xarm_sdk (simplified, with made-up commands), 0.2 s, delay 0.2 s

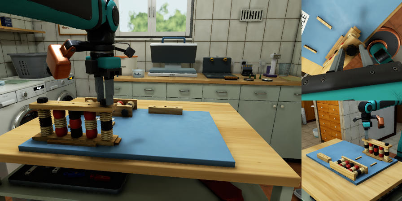R 491 -54 1036, 0 0 -100, -66 -75 0, 38. Camera -37 -218 1180, 96 6 -26, 6 -100 0
arm.set_servo_cartesian([491.0, -54.0, 1036.1, -179.8, -0.1, -41.5])
arm.set_gripper_position(293)

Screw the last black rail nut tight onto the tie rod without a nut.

arm.set_servo_cartesian([491.0, -54.1, 1035.5, -179.8, -0.1, -41.6])
arm.set_gripper_position(0)
